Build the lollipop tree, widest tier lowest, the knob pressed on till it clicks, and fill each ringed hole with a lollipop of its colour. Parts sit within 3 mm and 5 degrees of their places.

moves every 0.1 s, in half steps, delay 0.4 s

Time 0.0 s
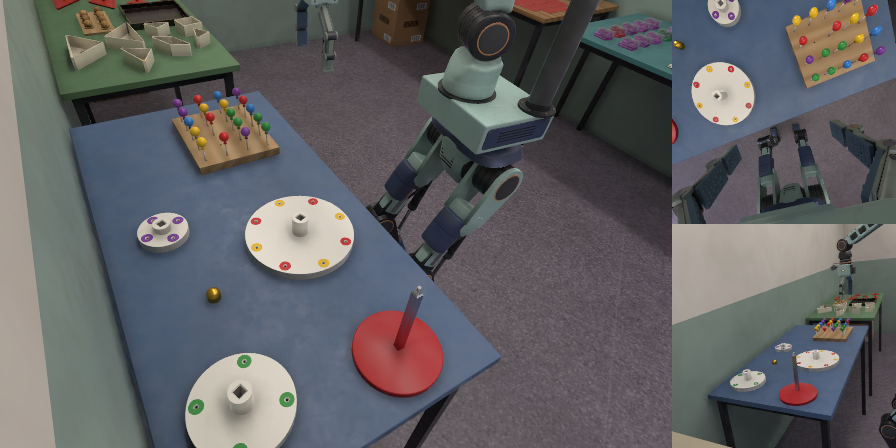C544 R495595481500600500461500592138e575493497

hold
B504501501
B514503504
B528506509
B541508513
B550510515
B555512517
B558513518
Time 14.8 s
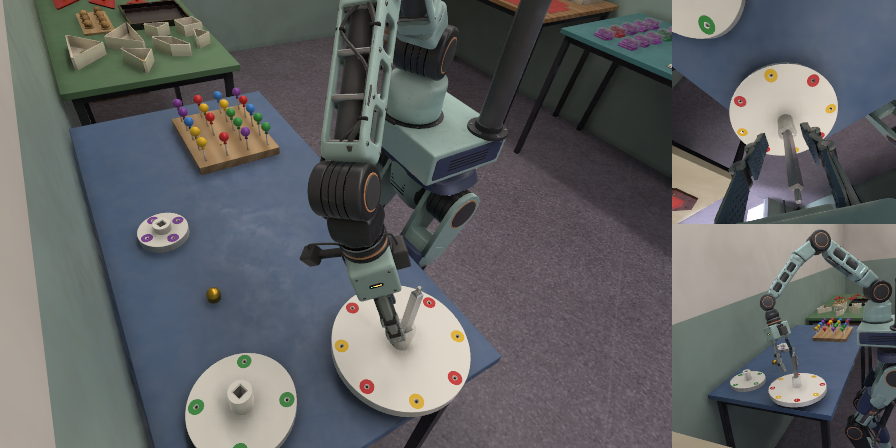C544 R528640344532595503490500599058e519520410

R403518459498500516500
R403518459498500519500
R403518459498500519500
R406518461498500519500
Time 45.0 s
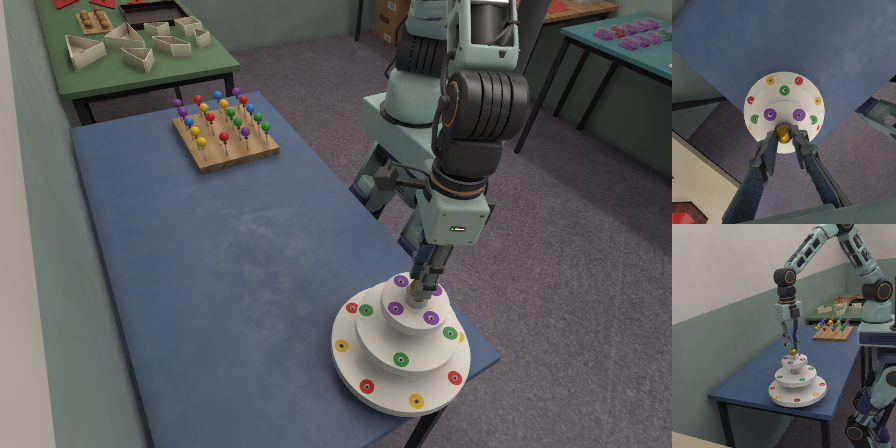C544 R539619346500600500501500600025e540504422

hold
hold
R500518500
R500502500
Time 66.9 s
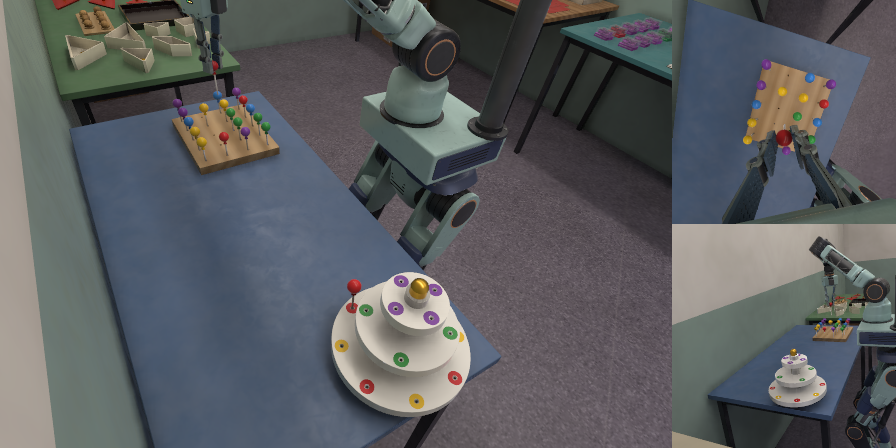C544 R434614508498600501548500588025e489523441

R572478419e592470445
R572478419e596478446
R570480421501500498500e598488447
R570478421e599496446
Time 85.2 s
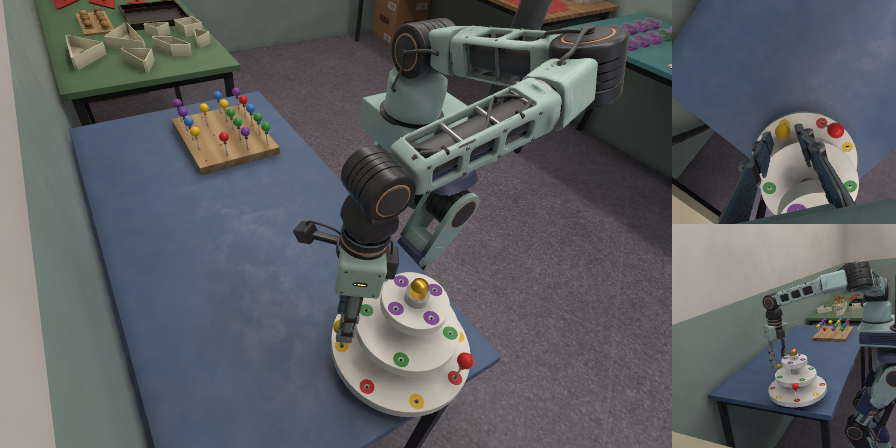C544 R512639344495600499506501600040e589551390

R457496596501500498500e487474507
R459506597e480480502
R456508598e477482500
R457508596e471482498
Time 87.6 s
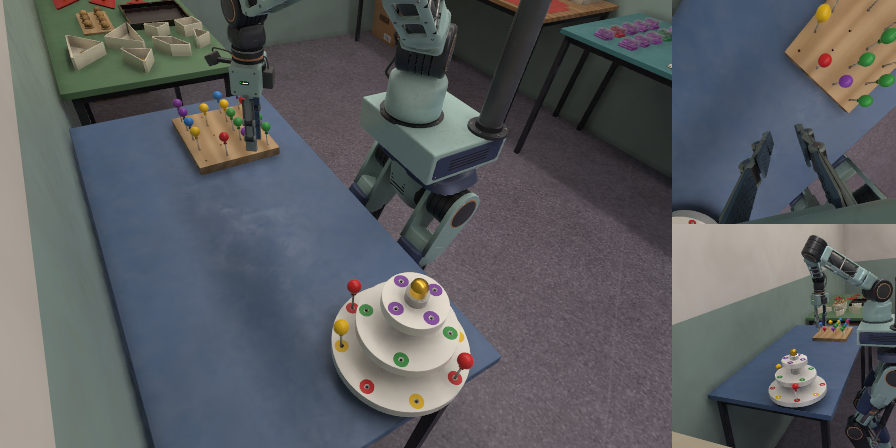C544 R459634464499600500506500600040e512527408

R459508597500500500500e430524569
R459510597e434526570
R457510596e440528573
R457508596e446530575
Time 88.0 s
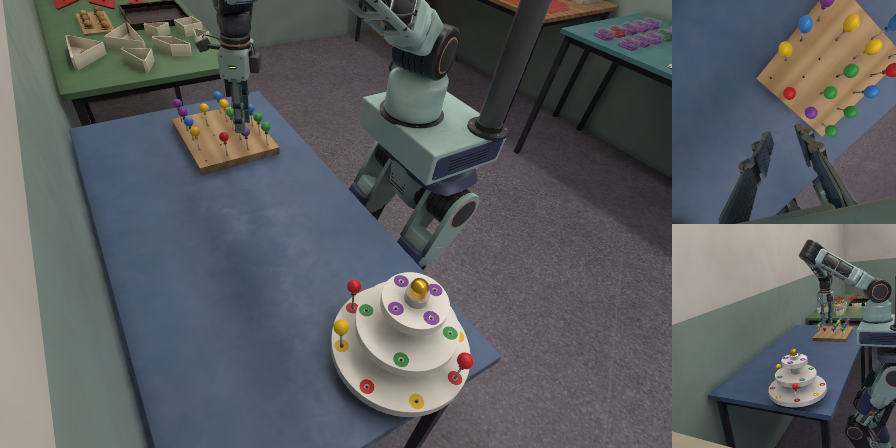C544 R450636486499600500506500600040e493531421

R457508596
R458508595502500501500
R462508587
R469506568e477528555
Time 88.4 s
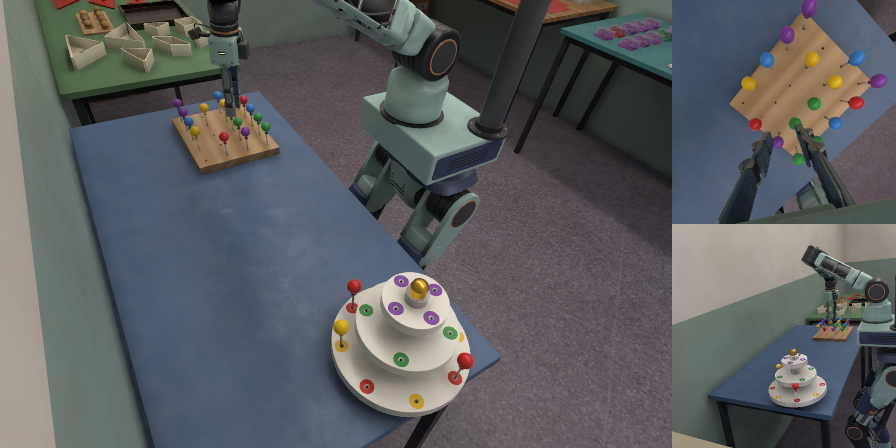C544 R440638507500600499506501600040e479538438

R478504547
R489502520
R496498505
R500498500
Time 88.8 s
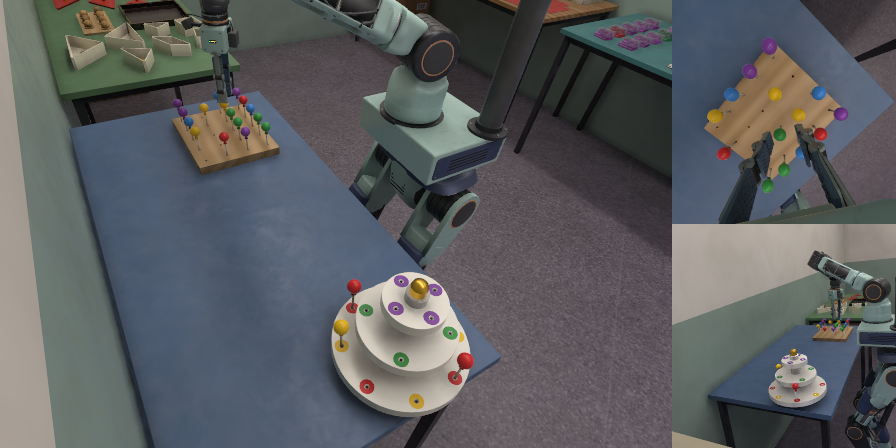C544 R431640527500600500506500600040e471544455

hold
hold
Re509476512
Re520452529
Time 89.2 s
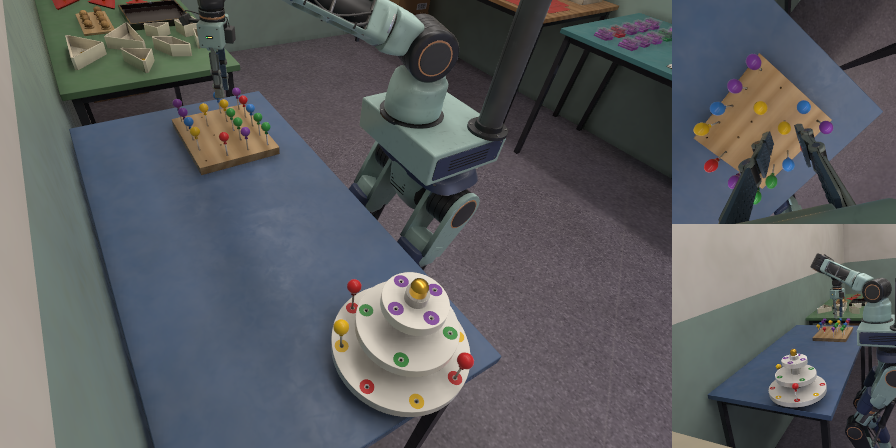C544 R429640531500600500506500600040e470546457

Re526446538
Re526448541
Re526452541
Re526458544
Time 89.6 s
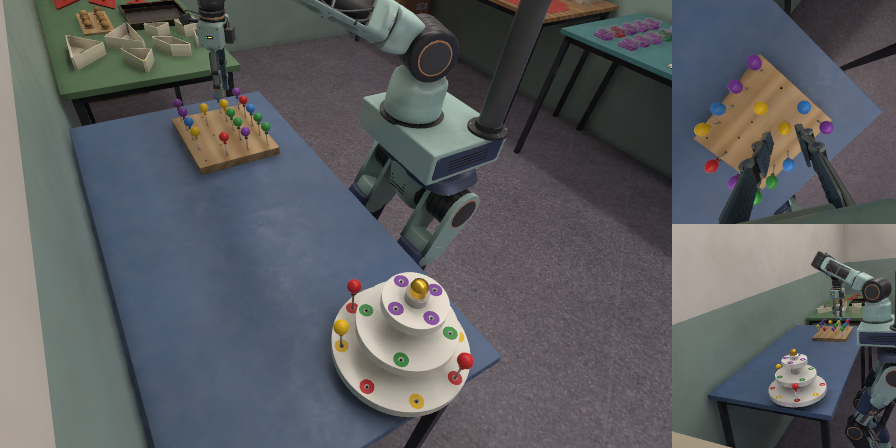C544 R430640531500600500506500600040e472540460

Re526464544
Re526468544
Re526474544
R498498499e520482533
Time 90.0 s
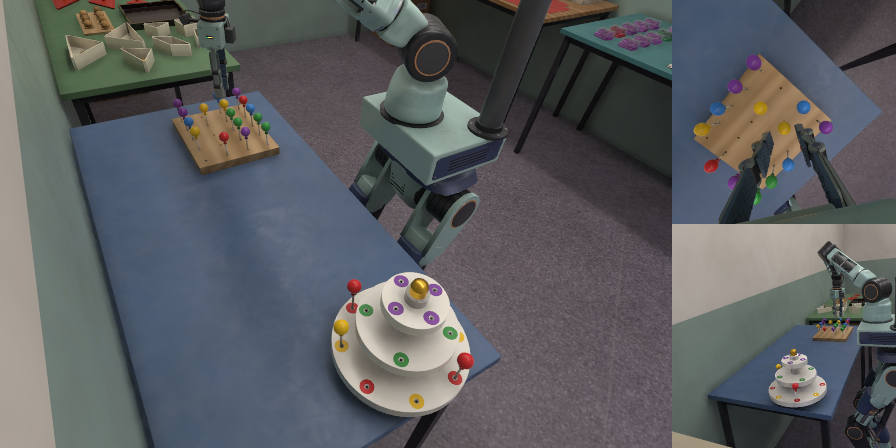C544 R430641531500600500506500600040e478530470

Re509492515
hold
hold
hold
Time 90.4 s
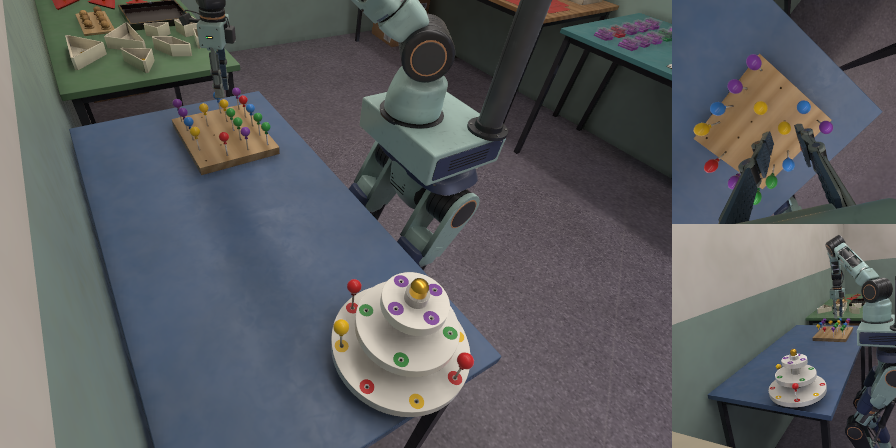C544 R430640531500600500506500600040e483524478

R503516502501500498500
R504532501
R503542500
R502540501
R500534500
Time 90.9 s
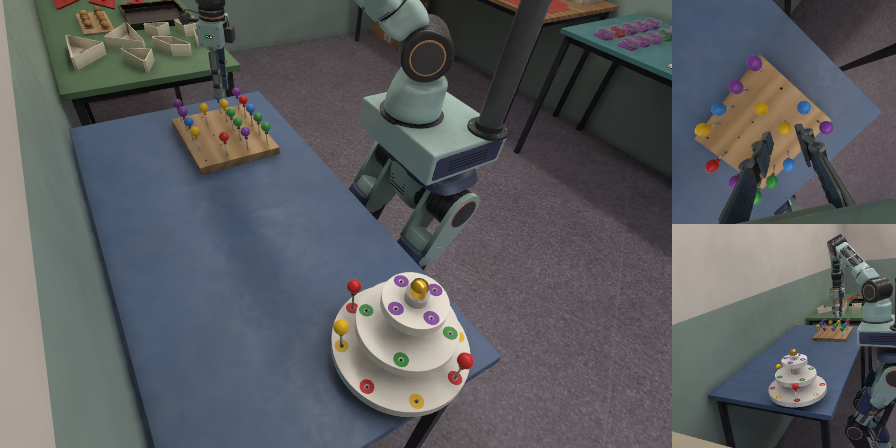C544 R429641531500600500506500600040e483525479

R500528500
R500516500
hold
R500500500
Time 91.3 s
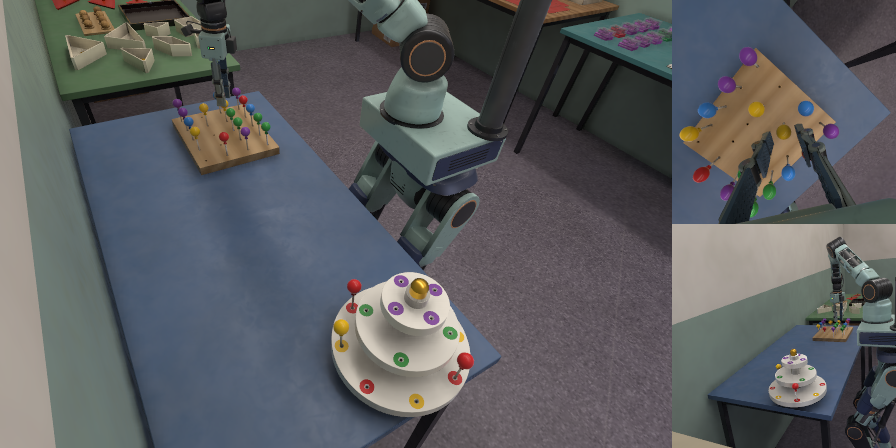C544 R430649531500600500506499600040e480529480

R500500500500500500481
hold
hold
hold
hold
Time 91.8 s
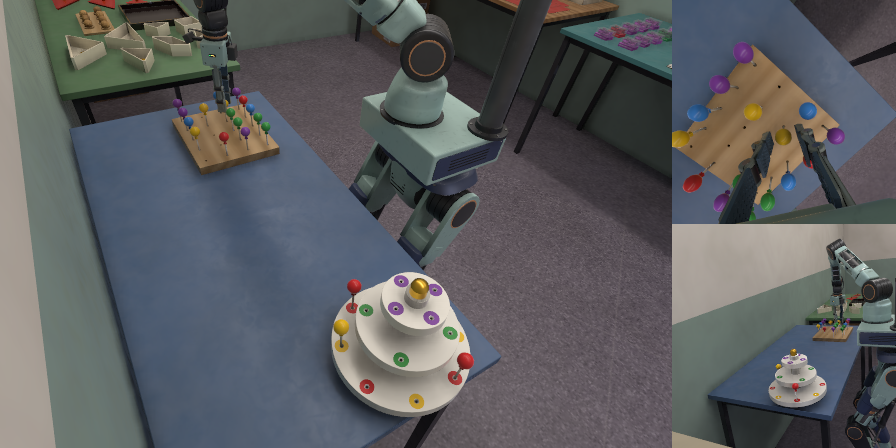C544 R430652531500600501506499600040e479530481

hold
R500496500500500500496
R500476500
R500450500
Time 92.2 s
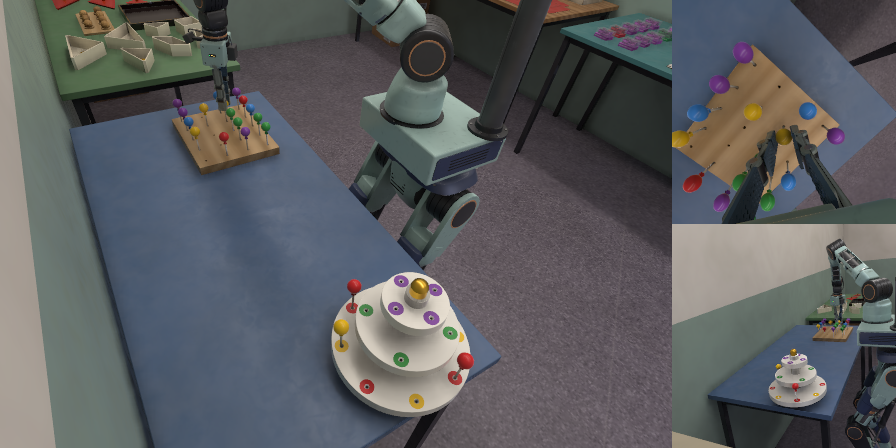C544 R430652531500600500506499600025e479530480

R500424500
R501408498
R502398491
R506396479
R513408457
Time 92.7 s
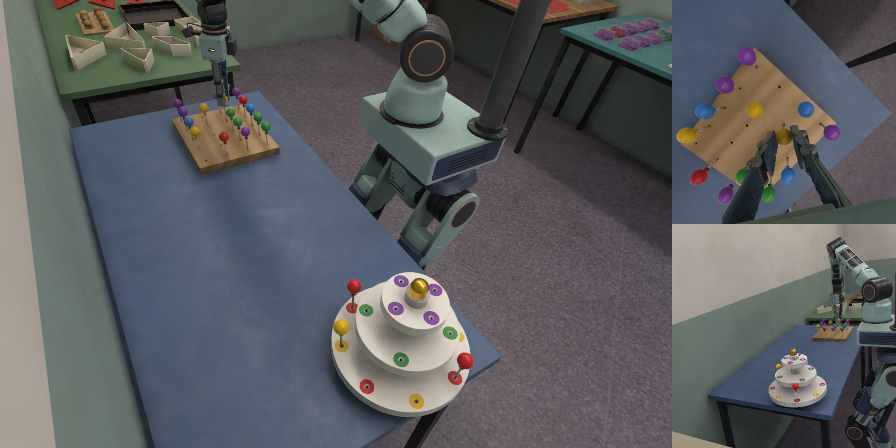C544 R430645531500600501506499600025e483525479

R521422435500500500500
R527446417e555452447
R532470405
R531486400
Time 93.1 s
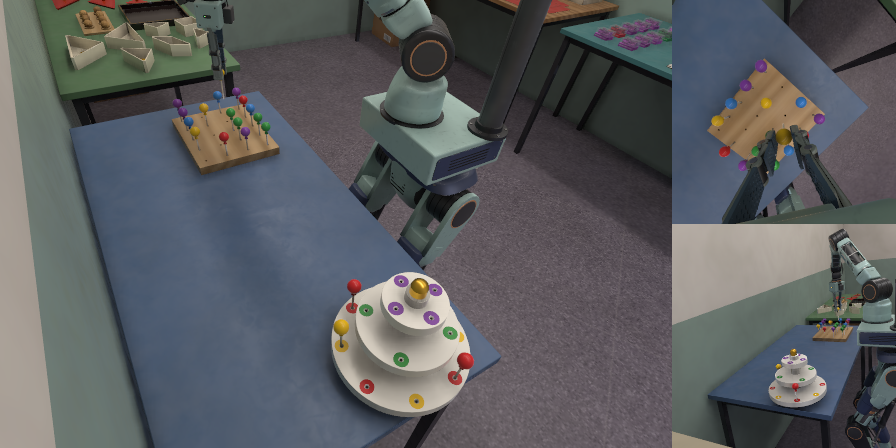C544 R431623528500600501506499600025e493514474

R532492398
R532496395
R535496395
R532494398
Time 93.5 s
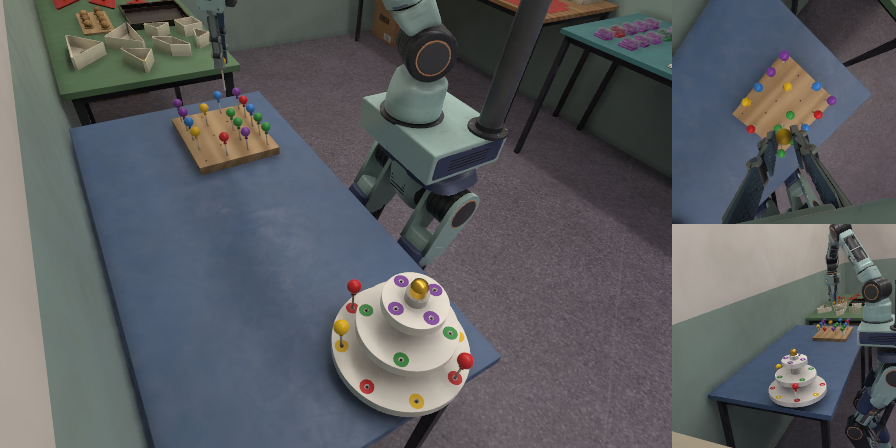C544 R437612509499600501506499600025e506504463

R532494398
R533496396
R533496396499500502500
R532494398
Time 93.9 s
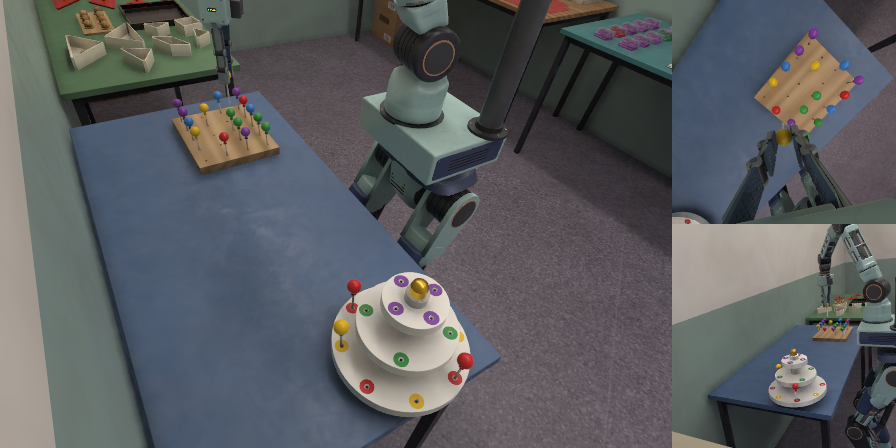C544 R445611486499600501506499600025e519498457

R533494396
R535496398
R538496400
R541494403
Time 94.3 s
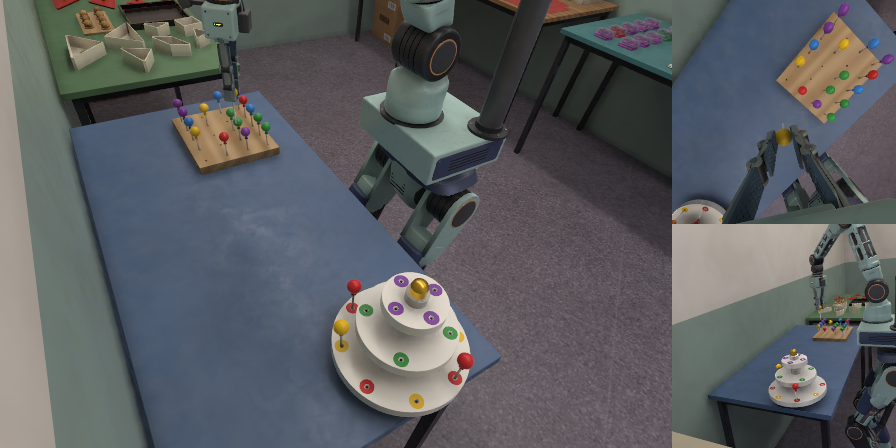C544 R452610464498600501506499600025e529494456

R544494402
R547494405
R551496403
R553496407
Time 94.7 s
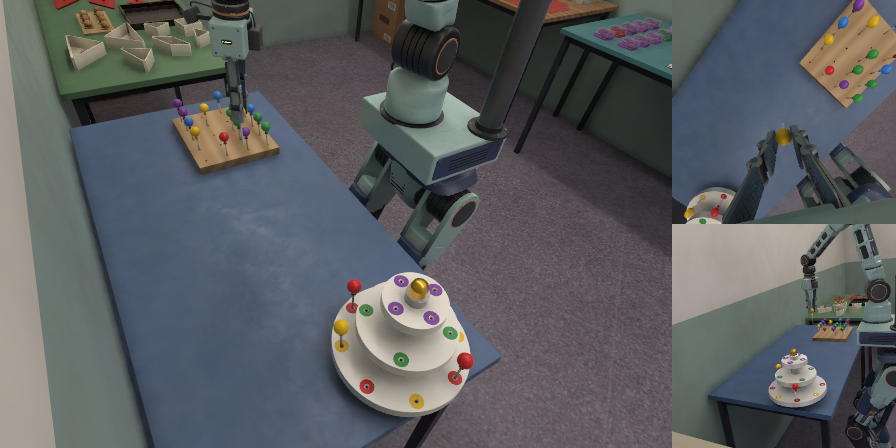C544 R460609441498600501506499600025e536493455

R558494408
R561494410
R563494414
R567494418
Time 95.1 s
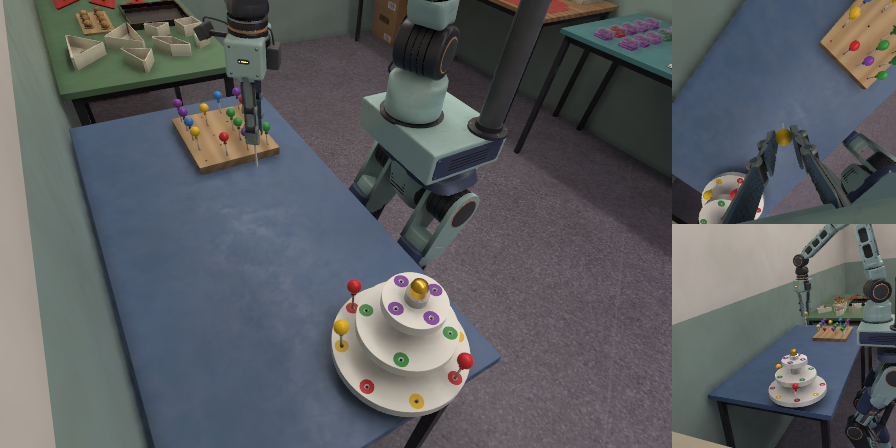C544 R471608420498600501506499600025e540493454

R573494420500500500500
R577496426499500502500
R580496428
R583494433e519502482
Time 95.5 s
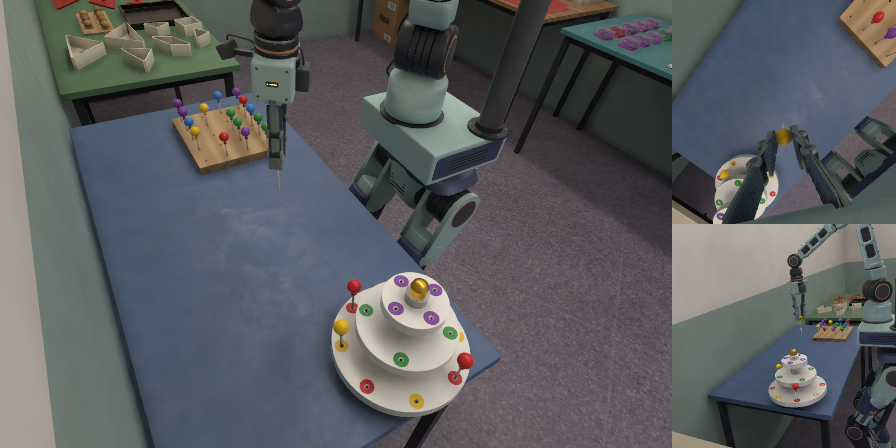C544 R484606400498600501506499600025e542493451

R585494437
R591496439
R592496445
R595496448
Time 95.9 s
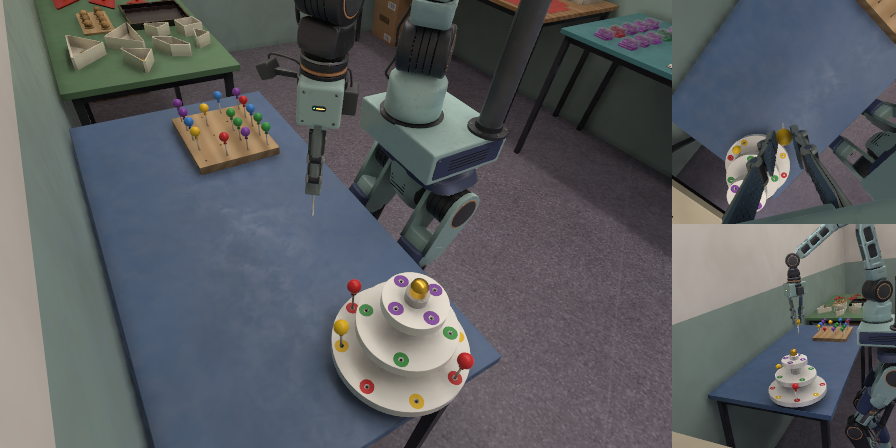C544 R502605384497600501506499600025e546493448

R595494450
R596496453500500500500
R596496453
R597500452
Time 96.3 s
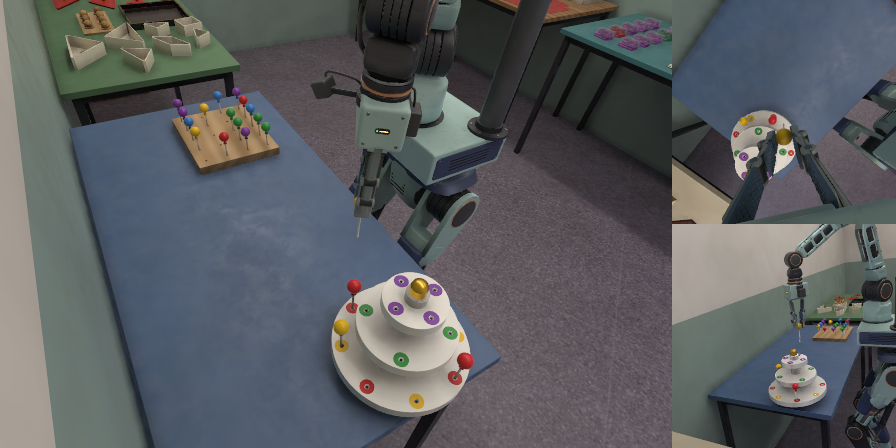C544 R522604371496600501507499600025e550494444

R596506453
R590526457
R581548459
R560574469
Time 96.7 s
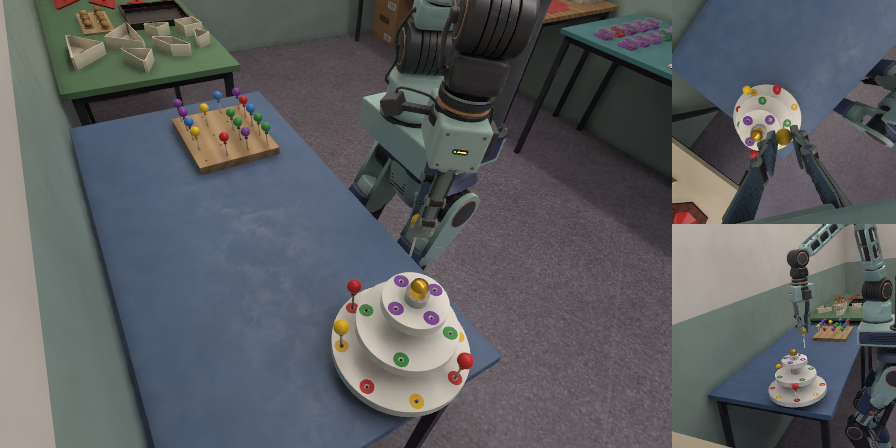C544 R543603360496600501507499600025e554496437

R538592481
R517600491
R504598498
R499580502499500502500
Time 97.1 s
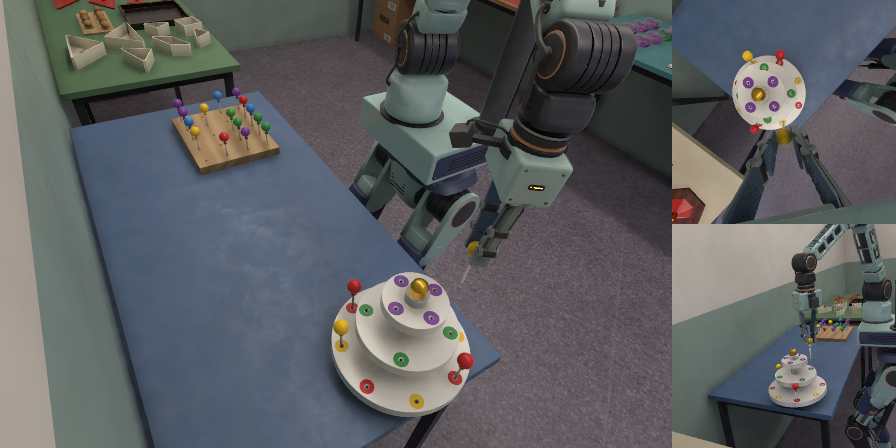C544 R562611351496600502507499600025e560501426

R499552502
R500524500
hold
hold
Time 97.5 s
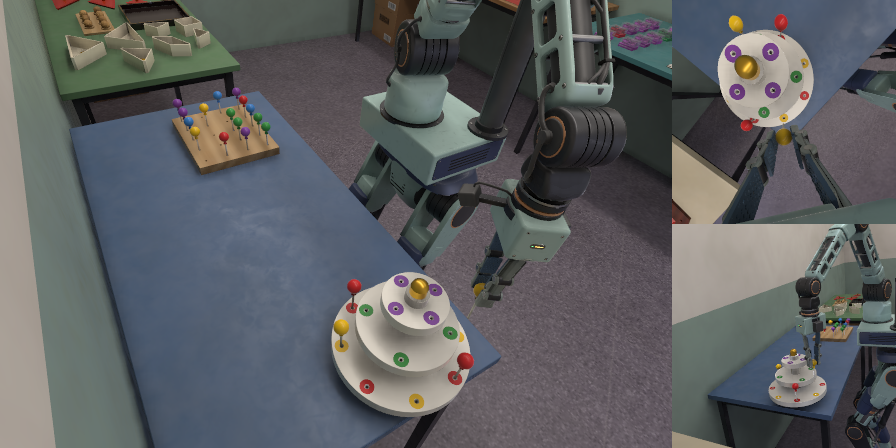C544 R566634349496600501506499600025e562507416

hold
R500512500501500498500
R500524500504500498500
R500526500
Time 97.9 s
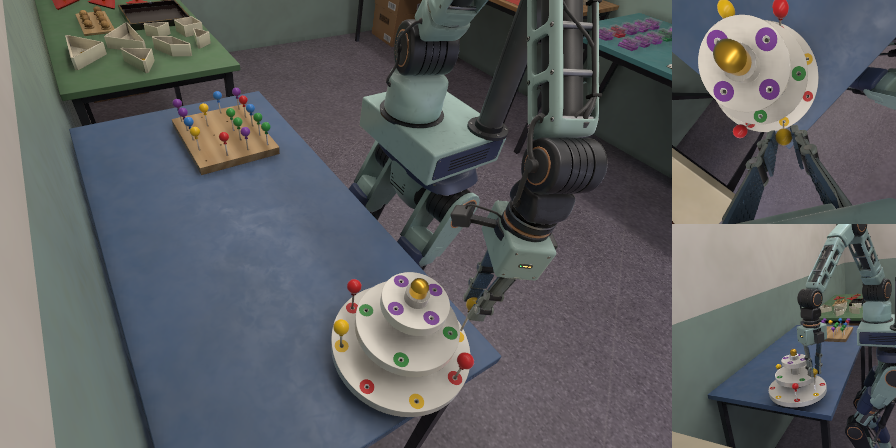C544 R566637349495600501506499600025e563508414

R500520500
R500518500
R500520500
R500520500
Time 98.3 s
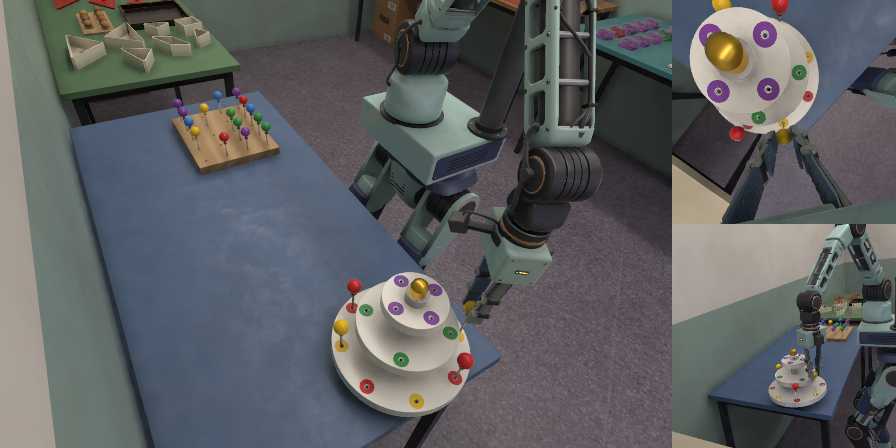C544 R566641349496600503506497600025e563511411

R500518500
hold
R501502498
hold
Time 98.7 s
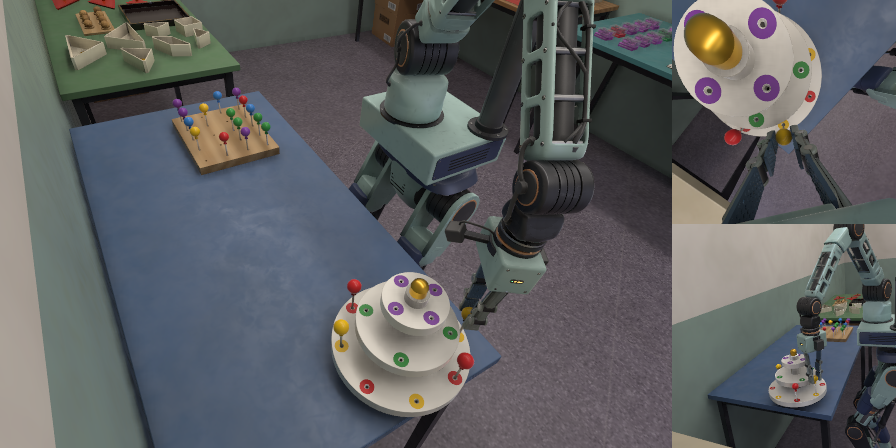C544 R566645349496600503506497600025e563513409

R500500500
R500500500500500500515
hold
hold
hold
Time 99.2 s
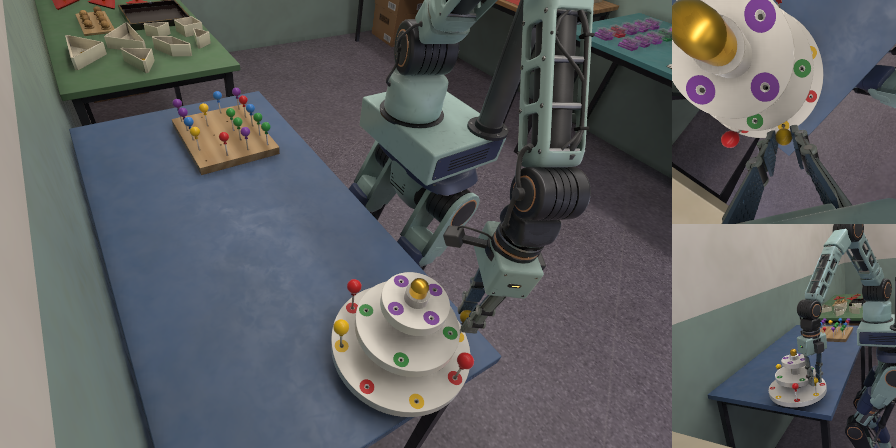C544 R566647349496600503506497600025e563513408

R500496500
R500476500
R500450500
R496422502498498499500
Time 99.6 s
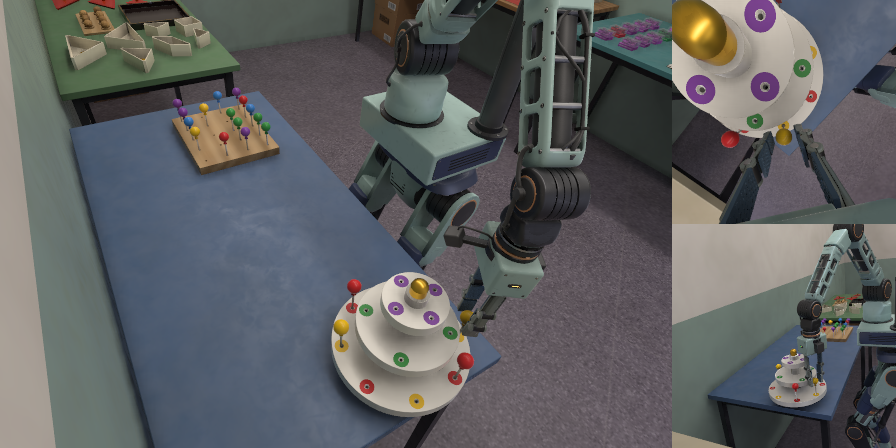C544 R566647349496600503506497600040e563513408

R489406507498494499500
R473408525501492498500
R455422541503492500500
R435450553500492500500
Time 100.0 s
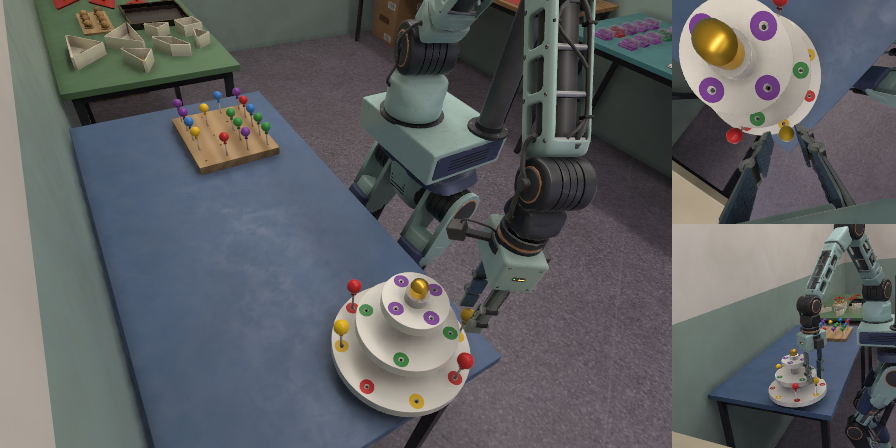C544 R566639349496600502506498600040e562508414

R422478563500494500500
R417498570501494498500
R418510568503494500500
R420514569502494501500
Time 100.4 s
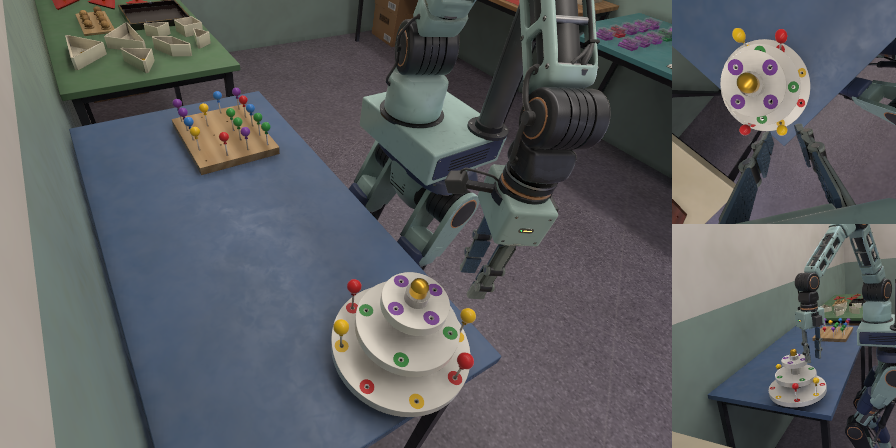C544 R559620355497600502500498600040e557499429

R420514569500494500500
R419514574500494500500
R420514572
R423514572502496501500
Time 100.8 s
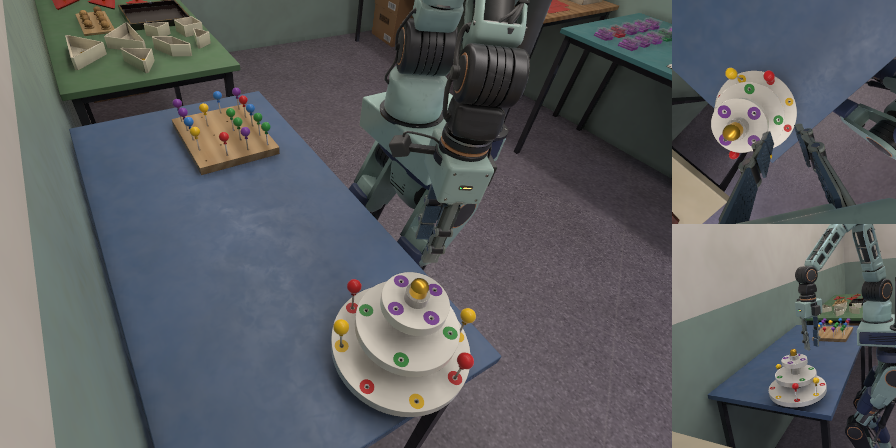C544 R541620370498600501496498600040e551495439

R423514574502494501500
R425514576502494501500
R426514574502494501500
R425514576500494500500
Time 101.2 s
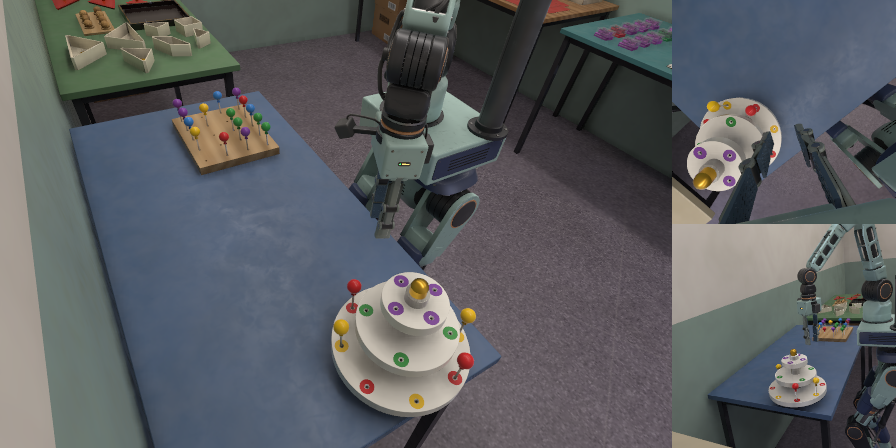C544 R523623386498600501492499600040e547493447

R425514579500494500500
R427514580502494501500
R428514575502494501500
R428514578502494501500
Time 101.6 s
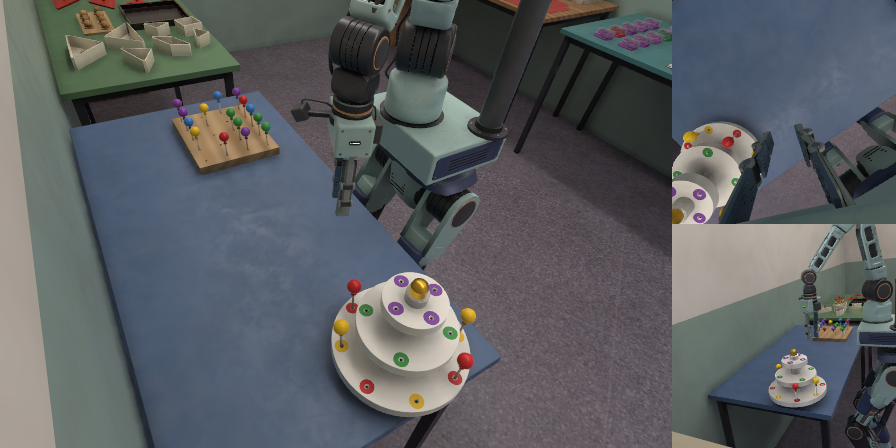C544 R506627403499600501487499599040e543492451

R427514580502496501500
R430514579502494501500e466510488
R428514581502494501500
R431514581502494501500
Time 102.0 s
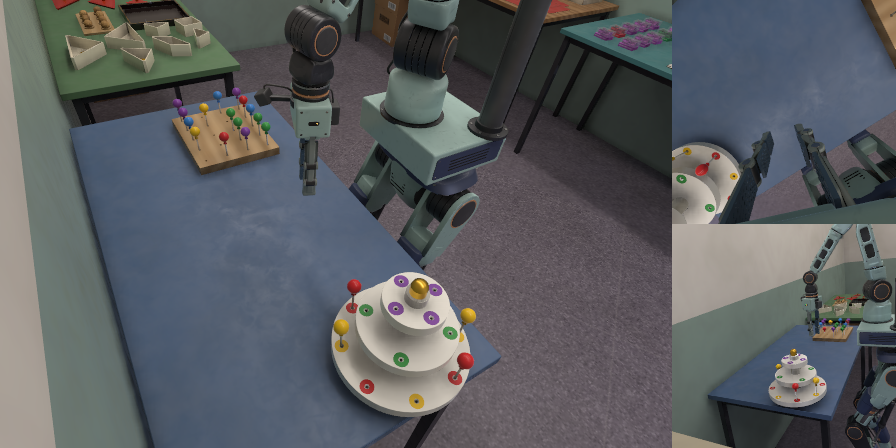C544 R490630420499600500483500599040e538493452

R431514583500494500500
R434514583500494500500
R435514586502494501500
R436514584502494501500
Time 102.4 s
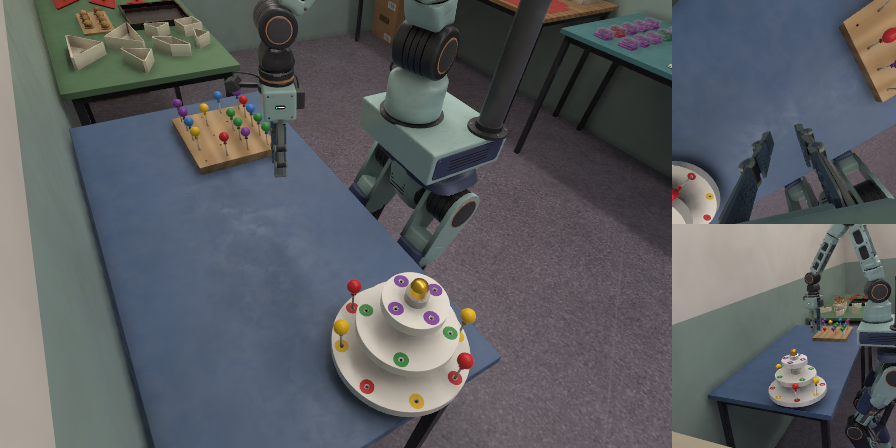C544 R474633438500600500479500598040e528496450

R437514586502494501500
R438514588502494501500
R439514584502496501500
R440514583500496500500
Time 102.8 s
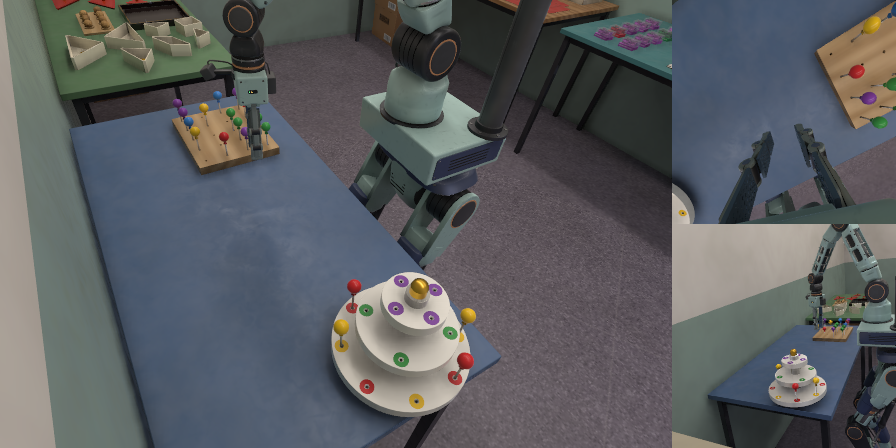C544 R460636457500600500474500597040e516500453

R444512578500494500500
R458510563
R472506542502498501500
R484502520
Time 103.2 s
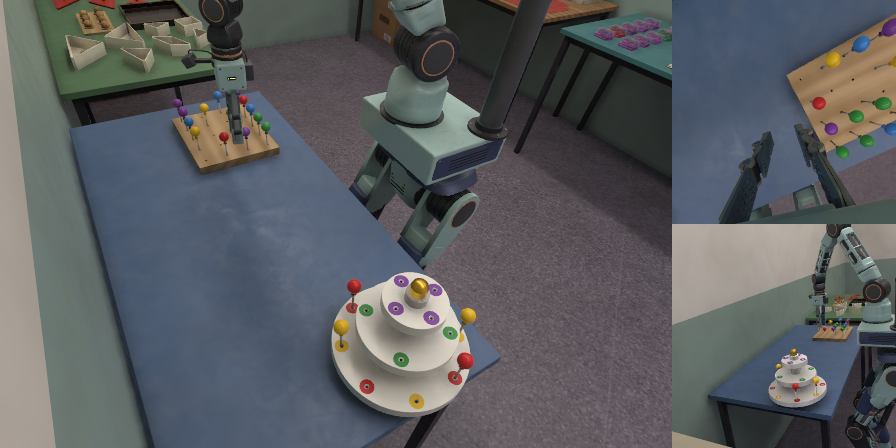C544 R446639476501600500471500596040e502506459

hold
R500500500
hold
R500502500
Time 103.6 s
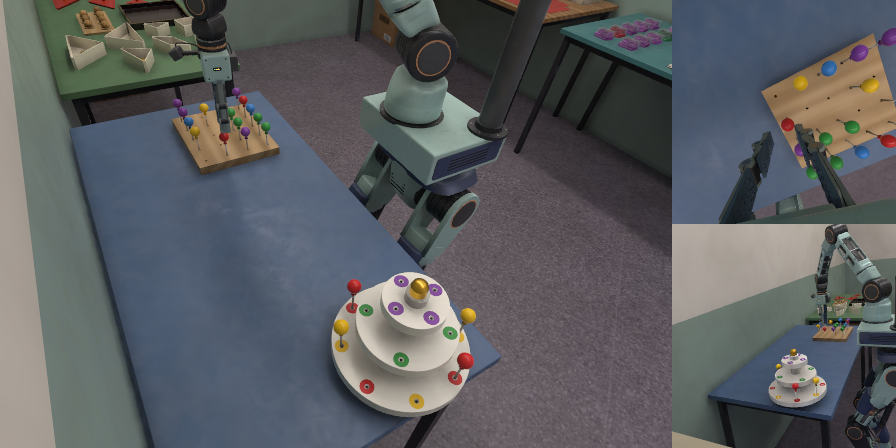C544 R438641488501600500468501595040e496511463

R500514500
R500528500502500501500
R500538500
R501540498
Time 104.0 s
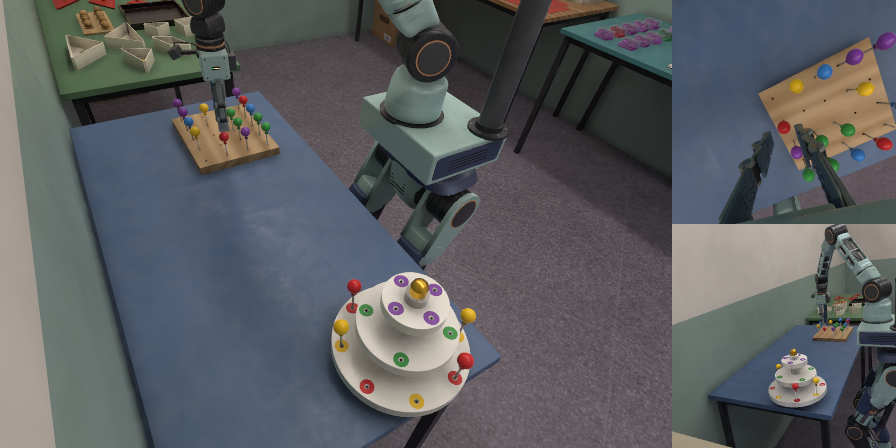C544 R437641488501600500468500595040e496511463

R500534500
R500526500
R500514500499500502500
hold
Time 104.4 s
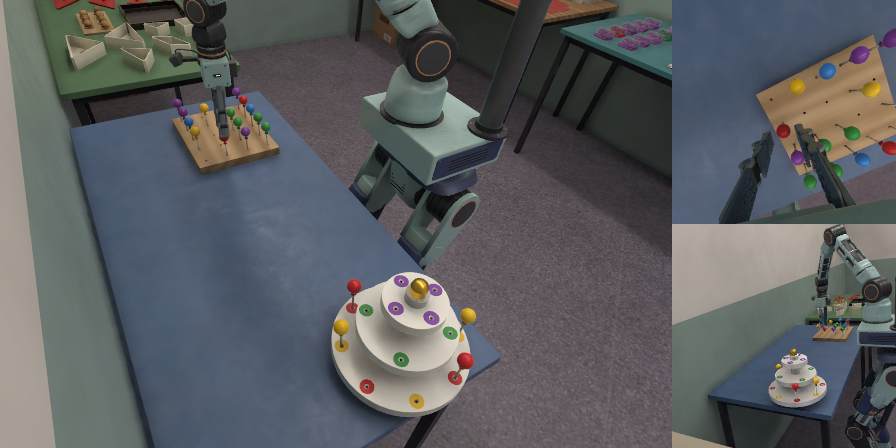C544 R437647488500600501468499595040e492514464

hold
R500500500500500500481
hold
R500500500
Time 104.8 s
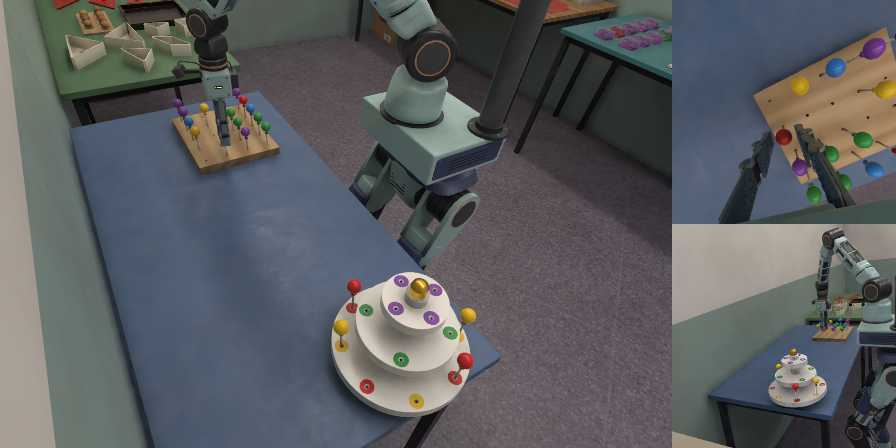C544 R437652488500600501468500595040e490516464

hold
R500496500
R500474500
R501454496
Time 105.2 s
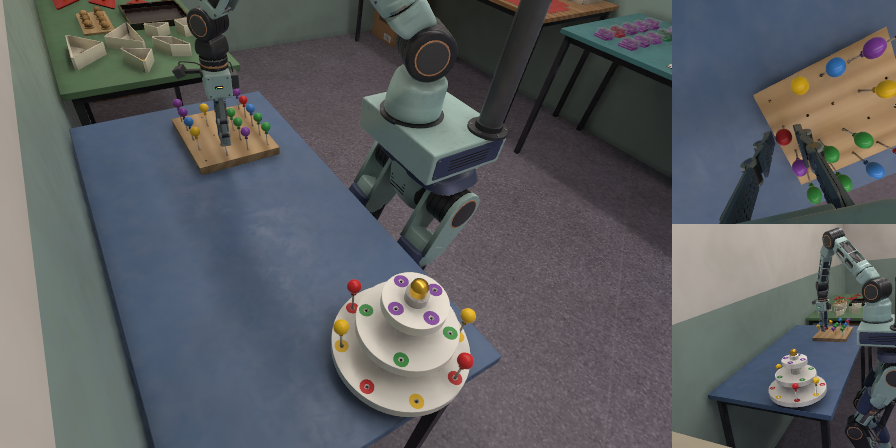C544 R437652488500600500468500595025e490516464

R504448475500498500500
R513456452500494500500
R520470424500494500500e538476456
R524486402500494500500e534482450
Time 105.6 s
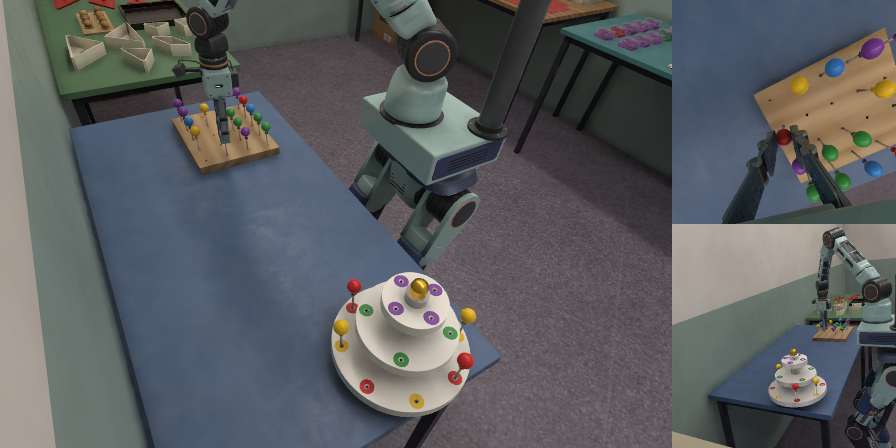C544 R437648488500600500468500595024e494513464

R526494390501494498500
R526496393500494500500
R526496393500494500500
R527496394500494500500
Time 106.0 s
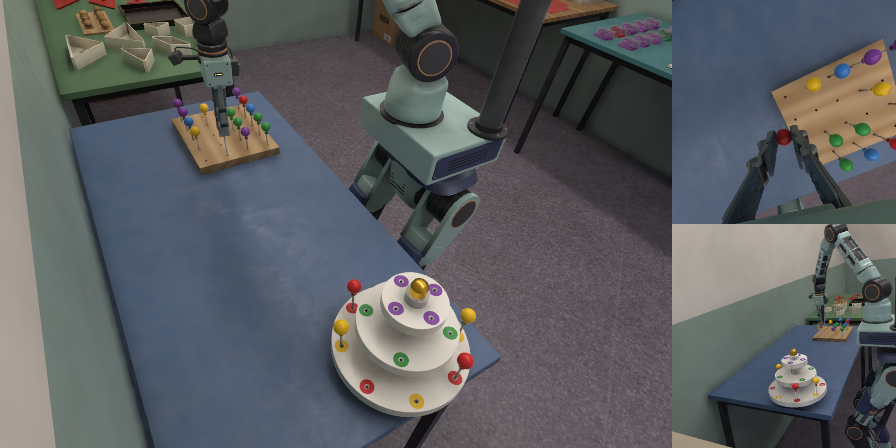C544 R441640475499600500465499594024e502507456

R526496393497494500500
R527496394497494500500
R526496393500494500500
R526496393500494500500
